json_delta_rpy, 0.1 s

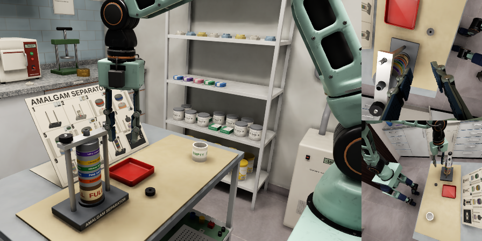R 525 154 237, 1 1 -100, -84 -53 -1, 45. Base. Camera 25 579 502, 57 -75 -33, -79 -61 4

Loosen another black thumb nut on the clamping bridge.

{"arm": {"position": {"x": 10.3, "y": 19.0, "z": 13.6}, "rotation": {"roll": 0.0, "pitch": 0.2, "yaw": -10.8}}}
